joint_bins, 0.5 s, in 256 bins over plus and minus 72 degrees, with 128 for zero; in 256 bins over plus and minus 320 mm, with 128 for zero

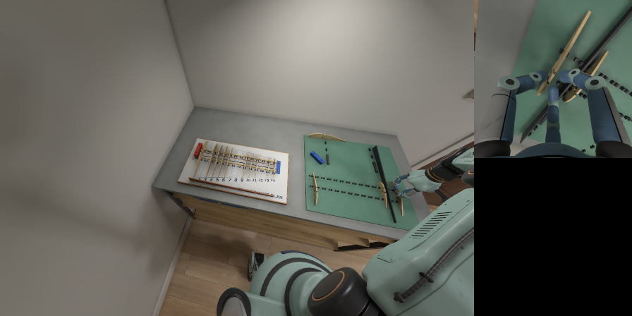R joints 44 58 69 1 48 -135, 450 -456 51, 0 -5 -100, 0 100 -5, 20, tips 0 -18 147, 16 9 146, -15 9 147. Torso joints 319. Base. Camera 37 224 737, 53 11 -84, 20 -98 0

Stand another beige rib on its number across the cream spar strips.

128 131 127 128 126 128 25 128 130 128 126 127 128 130 127 128 128 128 128 128
